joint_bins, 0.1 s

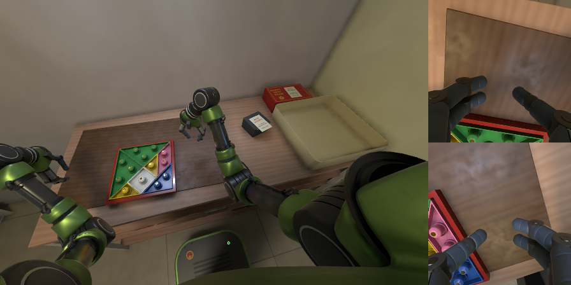R joints -14 29 108 34 -108 143, 571 -38 148, 0 0 -100, -35 -94 0, 33, tips 0 -25 145, 12 25 147, -12 25 147. L joints 38 27 106 21 -97 155, 534 522 120, 0 0 -100, 100 6 0, 32, tips 0 25 145, 12 -24 146, -12 -24 146. Torso joints 517. Base. Camera 106 -17 714, 58 -15 -80, -25 -97 0

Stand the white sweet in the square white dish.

130 129 127 129 127 128 65 128 128 128 128 128 128 128 128 128 128 128 128 128 128 128 66 128 128 128 128 128 128 128 128 128 128 128 128 128
